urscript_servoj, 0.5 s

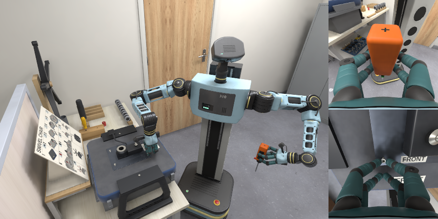R joints 53 64 -54 118 -103 99 -1, 418 -267 883, 0 0 -100, -66 -75 0, 7, tips 19 -11 131, 19 13 132, -19 6 131, -19 -8 131. L joints 95 126 -139 113 128 -87 -41, 111 308 815, -21 -89 -40, -97 23 0, 35, tips 17 27 130, 19 -24 130, -19 -25 130, -19 26 131. Torso joints 647. Base. Camera 1077 141 1635, -77 -37 -52, -43 90 -2
servoj([0.9204, 1.1138, -0.9351, 2.0526, -1.7977, 1.7244, -0.0198]) # right
rq_move(239) # right
set_thumb([0.019, -0.011, 0.131]) # right
set_index([0.019, 0.013, 0.132]) # right
set_middle([-0.019, 0.006, 0.131]) # right
set_ring([-0.019, -0.008, 0.131]) # right
servoj([1.6566, 2.1946, -2.4215, 1.9786, 2.2314, -1.5118, -0.7184]) # left
rq_move(175) # left
set_thumb([0.017, 0.027, 0.130]) # left
set_index([0.019, -0.024, 0.130]) # left
set_middle([-0.019, -0.025, 0.130]) # left
set_ring([-0.019, 0.026, 0.131]) # left
set_torso([0.647])
set_base([0.000, 0.000, 0.0000])

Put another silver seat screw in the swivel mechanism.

servoj([0.9107, 1.1143, -0.9407, 2.0513, -1.8075, 1.7126, -0.0216]) # right
rq_move(255) # right
set_thumb([0.019, -0.009, 0.131]) # right
set_index([0.019, 0.010, 0.131]) # right
set_middle([-0.019, 0.005, 0.130]) # right
set_ring([-0.019, -0.007, 0.130]) # right
servoj([1.6557, 2.1955, -2.4195, 1.9797, 2.2317, -1.5128, -0.7175]) # left
rq_move(209) # left
set_thumb([0.017, -0.001, 0.119]) # left
set_index([0.022, 0.015, 0.109]) # left
set_middle([-0.016, 0.016, 0.106]) # left
set_ring([-0.016, -0.013, 0.112]) # left
